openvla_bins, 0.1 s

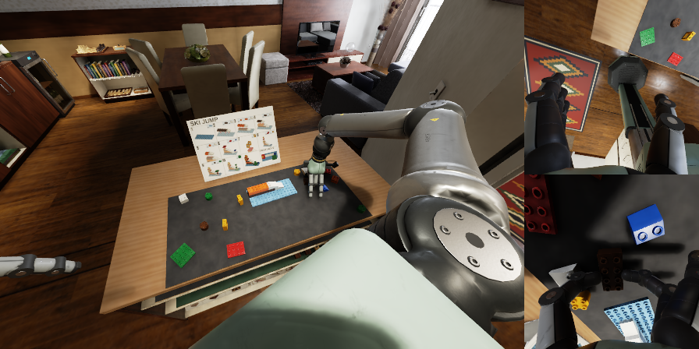R 240 29 866, -2 67 74, 2 74 -67, 26, tips 0 -22 130, 23 102 129, 0 21 132, -23 102 129. L -372 177 249, 0 67 74, 84 -40 36, 126, tips 0 76 145, 23 -74 147, 0 -74 147, -23 -74 147. Base. Head -33 48. Camera 688, 0 -67 -74

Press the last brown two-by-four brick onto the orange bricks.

128 127 127 128 128 128 21 128 123 127 128 127 129 128 124 125 128 126 130 128 128 128 128 128 128 255 128 128 128 128 128 128 128 128 128 128 128 128 128 128 128 128 128
